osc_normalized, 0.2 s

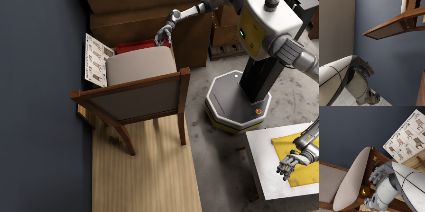R 559 -236 399, 18 98 -2, 96 -18 -23, 50, tips 13 18 134, 26 84 135, 7 84 135, -11 44 71. L 309 729 368, 87 48 -13, -36 43 -82, 57, tips 13 -14 134, 25 -87 135, 6 -88 135, -11 -89 131. Base. Camera 825 748 1598, -6 -44 -90, -93 34 -10

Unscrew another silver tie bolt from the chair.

[-0.001, -0.001, 0.004, 0.100, 0.593, -0.032, 0.03, 0.000, 0.000, 0.000, 0.000, 0.000, 0.000, 0.000, 0.000, 0.000, 0.000, 0.000, 0.000, -0.001, -0.002, 0.002, 0.000, 0.000, 0.000, -0.09, 0.000, 0.000, 0.000, 0.000, 0.000, 0.000, 0.000, 0.000, 0.000, 0.000, 0.000, 0.000, 0.000, 0.000, 0.000]
